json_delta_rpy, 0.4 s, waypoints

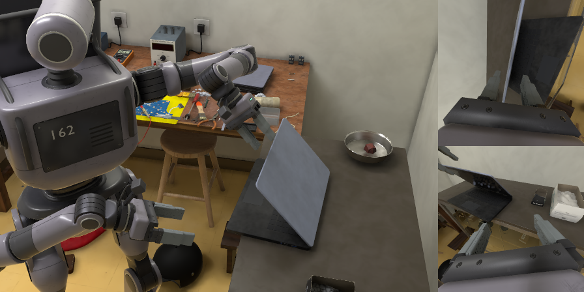R 512 89 142, 34 86 -37, 94 -29 17, 94. L 395 402 194, 59 37 -71, -56 -45 -70, 44. Camera 1239 -305 943, -68 46 -58, 55 83 1

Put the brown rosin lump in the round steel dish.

{"right": {"position": {"x": -0.2, "y": 0.2, "z": 0.0}}, "left": {"position": {"x": 20.1, "y": 16.5, "z": -26.8}, "rotation": {"roll": 0.0, "pitch": -0.1, "yaw": -0.2}}}
